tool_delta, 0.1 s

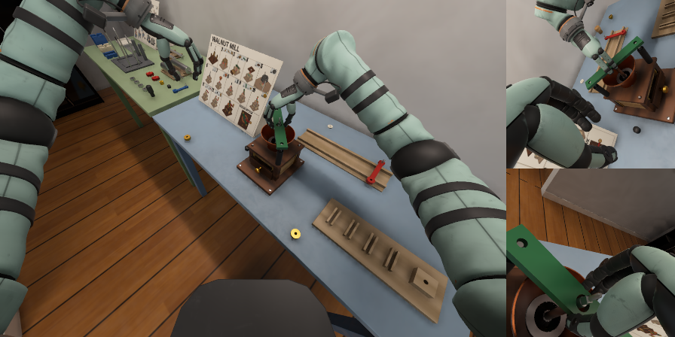R 76 326 408, 0 100 0, -100 0 -2, 25, tips 12 20 104, 18 57 105, 3 58 105. L -163 192 426, 1 100 0, -98 1 -17, 29, tips 13 -19 105, 18 -60 105, 3 -60 105. Base. Head 0 43. Camera 514, 0 80 60, 100 0 0

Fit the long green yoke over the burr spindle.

R499500502500500500486t500516496i500490497m500494498 L500500500500500500501t500500500i500500500m500500500 B500500500
